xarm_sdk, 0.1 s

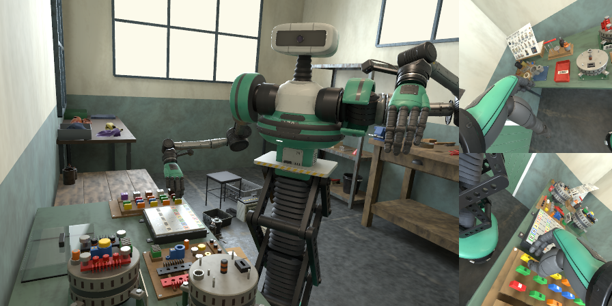R 140 -449 64, 6 9 -99, 58 80 11, 15, tips 15 32 124, 24 62 125, 6 61 125, -10 40 66, -22 39 59. L 379 330 439, 0 0 -100, -100 0 0, 96, tips 15 12 123, 21 -106 124, 4 -106 125, -13 -107 122, -28 -104 102. Base. Camera 1162 345 554, -86 -46 -22, -49 87 6
right.set_servo_cartesian([140.0, -448.6, 64.4, 173.8, -0.3, 144.1])
right.set_gripper_position(130)
right.move_thumb(15.3, 31.8, 124.1)
right.move_index(23.9, 61.5, 125.4)
right.move_middle(6.0, 61.5, 125.0)
right.move_ring(-9.8, 40.1, 65.7)
right.move_little(-21.5, 39.0, 59.4)
left.set_servo_cartesian([379.0, 330.1, 439.5, -179.9, 0.0, -89.9])
left.set_gripper_position(850)
left.move_thumb(15.1, 12.0, 123.1)
left.move_index(21.1, -105.7, 124.2)
left.move_middle(4.0, -106.2, 125.3)
left.move_ring(-12.5, -106.9, 121.5)
left.move_little(-28.1, -104.4, 102.2)
base.move(0.0, 0.0, 0.0)

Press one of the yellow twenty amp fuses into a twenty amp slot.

right.set_servo_cartesian([141.4, -447.0, 55.1, 174.3, -0.1, 144.1])
right.move_thumb(15.2, 31.3, 123.6)
right.move_index(23.3, 61.1, 125.0)
right.move_middle(6.0, 61.2, 124.8)
right.move_ring(-10.0, 40.3, 65.6)
right.move_little(-20.6, 38.9, 59.2)
left.set_servo_cartesian([379.2, 330.0, 439.4, -179.9, 0.0, -89.9])
base.move(0.1, -0.1, 0.0)
